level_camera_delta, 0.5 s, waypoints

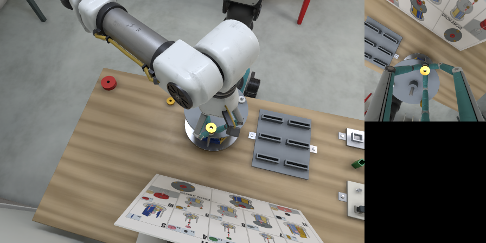R 57 585 243, 0 100 0, -97 0 22, 21, tips 0 -17 199, 15 8 199, -15 9 199. Camera 738, -3 91 41, 100 3 0

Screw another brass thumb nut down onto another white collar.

R500501500500639500486t500510497i486492495m514491494
